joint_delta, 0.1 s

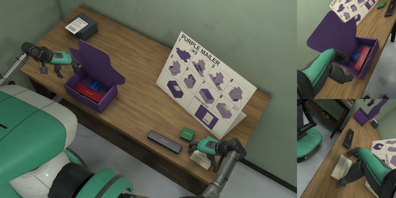R joints 40 40 -40 53 92 -78 -96, 485 -312 822, -1 0 -100, 5 100 0, 96, tips 15 -13 123, 24 105 124, 6 106 126, -10 40 66, -22 39 60. L joints 0 47 10 103 67 -71 -30, 448 373 952, 0 -1 -100, -85 53 -1, 50, tips 15 -14 124, 21 -80 125, 4 -80 125, -13 -80 122, -27 -82 109. Torso joints 359. Base. Camera -85 -418 2103, 45 30 -84, 55 -83 0

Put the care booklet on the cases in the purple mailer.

R502487498474496507483499t500500500m500500500r500500500l500500500 L501500499499500500500501t500500500i500500500m500499500r500500500l500500500
